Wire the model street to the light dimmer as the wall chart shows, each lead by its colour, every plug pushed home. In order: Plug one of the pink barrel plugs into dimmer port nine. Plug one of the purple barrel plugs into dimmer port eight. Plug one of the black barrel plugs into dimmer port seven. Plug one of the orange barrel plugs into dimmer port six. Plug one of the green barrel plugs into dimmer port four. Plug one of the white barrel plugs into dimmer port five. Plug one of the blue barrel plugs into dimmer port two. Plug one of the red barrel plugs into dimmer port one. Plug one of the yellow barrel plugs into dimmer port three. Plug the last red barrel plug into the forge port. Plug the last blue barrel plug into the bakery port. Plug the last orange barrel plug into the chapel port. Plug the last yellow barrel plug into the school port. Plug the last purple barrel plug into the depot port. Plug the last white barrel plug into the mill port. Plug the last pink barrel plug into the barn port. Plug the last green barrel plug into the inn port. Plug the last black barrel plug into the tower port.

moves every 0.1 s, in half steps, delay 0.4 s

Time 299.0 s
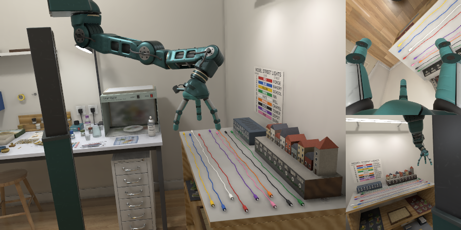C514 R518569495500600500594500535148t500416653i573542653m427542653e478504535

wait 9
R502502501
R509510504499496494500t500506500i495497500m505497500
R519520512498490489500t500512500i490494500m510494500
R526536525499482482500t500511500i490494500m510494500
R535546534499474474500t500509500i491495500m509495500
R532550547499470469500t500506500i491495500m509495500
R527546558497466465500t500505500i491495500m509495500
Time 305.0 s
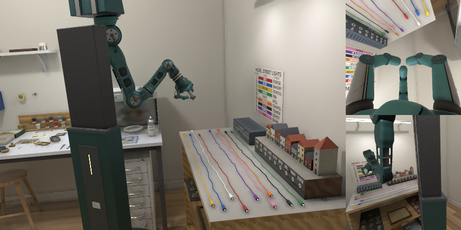C514 R522575660538574555450467580014t500485636i513508636m487508636e442565623

B512500494
B526500486
B541500478
R506504512 B551499472
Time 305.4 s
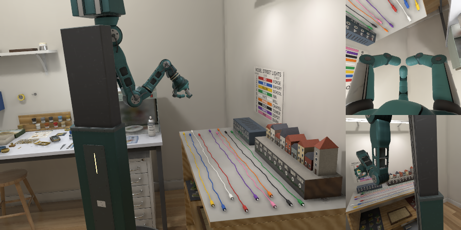C514 R517575675532574558442467575014t500485636i513508636m487508636e441565628

B556499469
B555499471
B548499474
B538499478
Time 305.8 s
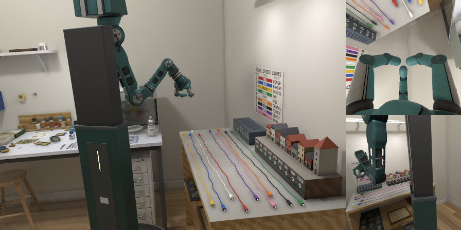C514 R522574679534574558444466576014t500485636i513508636m487508636e446565637

B524499486
R496498495
R495498496
hold
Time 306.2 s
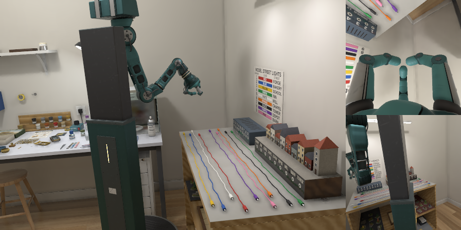C514 R537575695538575554451467580014t500485636i513508636m487508636e457565656

hold
hold
hold
hold
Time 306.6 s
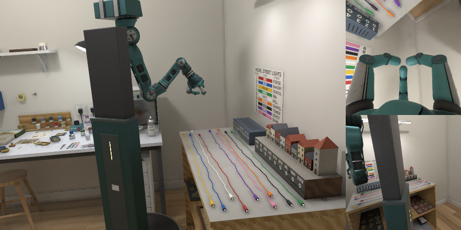C514 R542575697540575553453467582014t500485636i513508636m487508636e460565661

hold
hold
hold
R500502500
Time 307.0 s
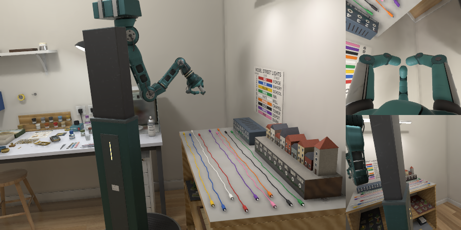C514 R541574696540574554453467581014t500485636i513508636m487508636e460565661

R502510501e500508500
R502520501e500520500
R500532500e500534500
R498542499e498542499
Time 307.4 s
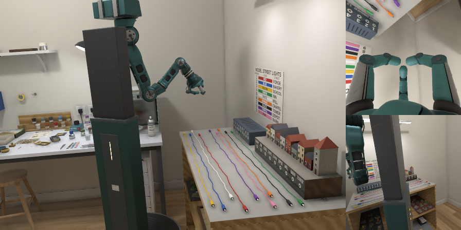C514 R541574696540574554452467581014t500485636i513508636m487508636e460565661

R498552499e494544498
R500550500e496542499
R502544501e498542499
R500540500e500542500
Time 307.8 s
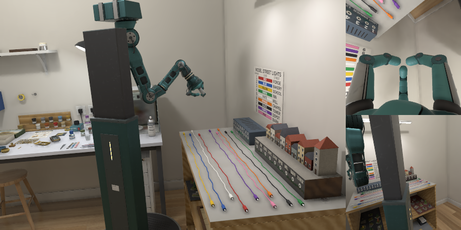C514 R541579696540574554452467581014t500485636i513508636m487508636e460569661

R500540500e500542500
R500540500e500542500
R500542500e500542500
R500540500e500542500
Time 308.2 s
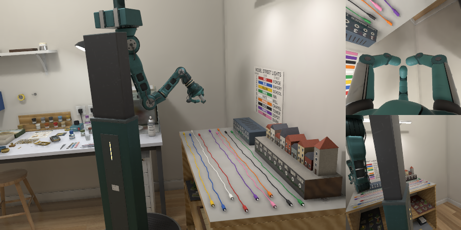C514 R541590696540574554453466581014t500485636i513508636m487508636e459578660

R500540500e502542501
R500540500e502542501
R500540500e502542501
R500542500e500542500
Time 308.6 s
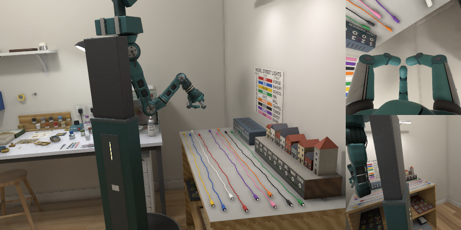C514 R541599696540574554452467581014t500485636i513508636m487508636e459587660

R500542500e500542500
R499536502e503540502
R499524502e508536503
R500510500
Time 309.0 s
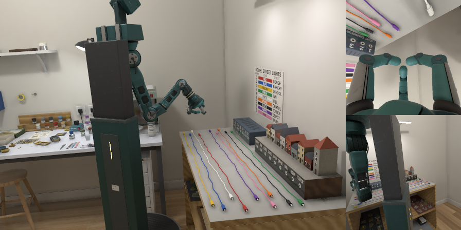C514 R541608696540574554452467581014t500485636i513508636m487508636e459597660

hold
hold
hold
hold
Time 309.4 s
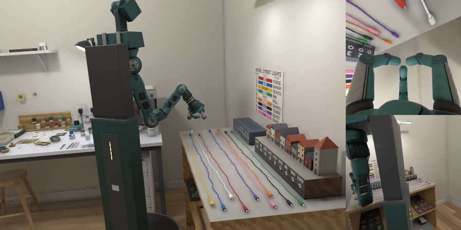C514 R541615697540574554453467581014t500485636i513508636m487508636e460605661

R510506493499492502500
R524512488497480500500
R538518479494468501500
R551522473493458502500
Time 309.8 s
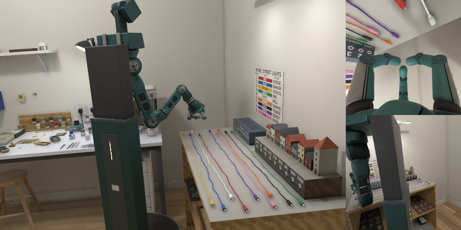C514 R541615696540574554452467581014t500485636i513508636m487508636e460606661

R559526469493452502500
R561528466493448502500
R558526466493450500500
R554522468493456500500
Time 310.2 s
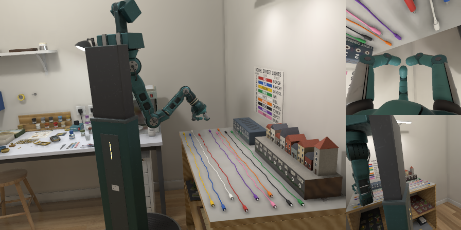C514 R545618694532576557442468575014t500485636i513508636m487508636e464605660

R542518477494466501500
R529512485497476500500
R513508492498488499500
R504502498498496499500
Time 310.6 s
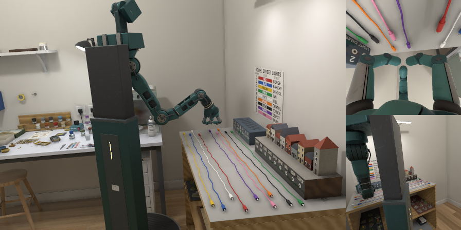C514 R558624687508579561419470550014t500485636i513508636m487508636e479599656

hold
hold
R499512502
R499526504
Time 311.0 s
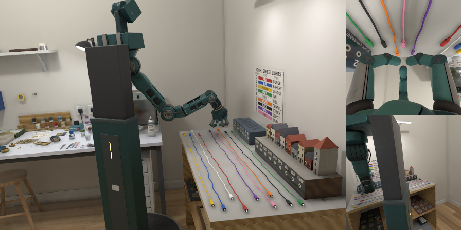C514 R564627684495580559411470534014t500485636i513508636m487508636e488594654

R498542506
R500550507
R498548506
R498540503
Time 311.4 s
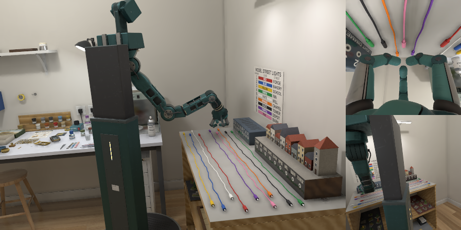C514 R564627684495581559411471534014t500485636i513508636m487508636e488594654

R500530500
R500522500
R500512500
R500508500
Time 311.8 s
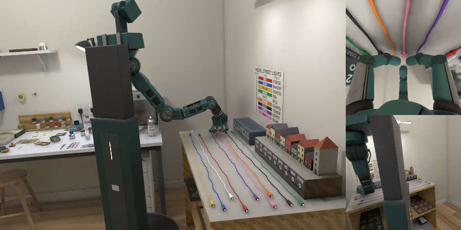C514 R564637685495581559411470533014t500485636i513508636m487508636e486595655

Rt500505501i497498501m504498501
R500508500
Rt500505500m504498500
Rt500505500m501500500
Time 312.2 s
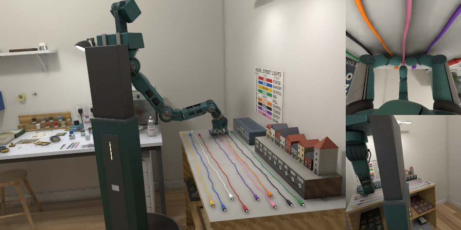C514 R564641685496581559411471534013t500485636i513507636m487508636e485595655

Rt500502498i498499498m503498498
Rt500504497i494497496m506496496
Rt500505496i493496496m507496496
R499508502i493496495m507496496
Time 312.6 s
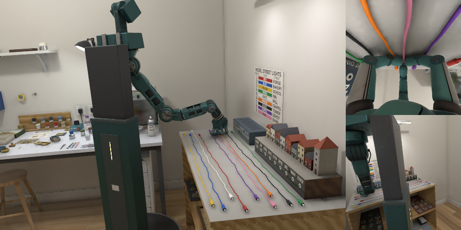C514 R564641685496581559411471534007t500489637i511506637m489506637e485595655

Rt500506495i492495494m507496496
Rt500506495i492495494
Rt500507495m505497496
R500498503i491495493m506497496
